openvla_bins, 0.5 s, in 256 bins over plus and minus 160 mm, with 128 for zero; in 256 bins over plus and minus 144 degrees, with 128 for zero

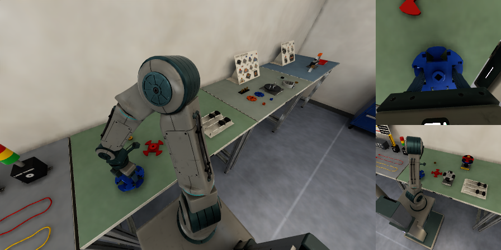R -277 243 598, -1 73 68, 88 33 -34, 66. Base. Camera 634, 0 -73 -69

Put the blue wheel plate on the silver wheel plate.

184 51 143 128 124 124 126 128 128 128
